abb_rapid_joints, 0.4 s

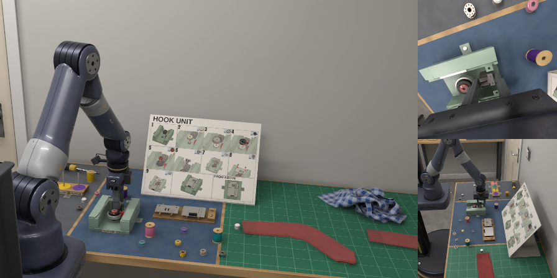R joints 18 39 103 0 38 73, 430 -119 47, 0 0 -100, 100 0 0, 35. Torso joints 547. Base. Camera -907 -490 814, 93 6 -36, 8 -99 6
MoveAbsJ [17.7,38.9,103.2,-0.2,38.0,72.5], vmax, fine, tool0;
g_MoveTo 35.2;
Set_torso [547.1];
Set_base [0.0,0.0,0.0];

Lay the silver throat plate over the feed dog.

MoveAbsJ [17.9,36.6,103.2,-0.2,40.0,72.3], vmax, fine, tool0;
Set_base [0.1,0.0,0.0];
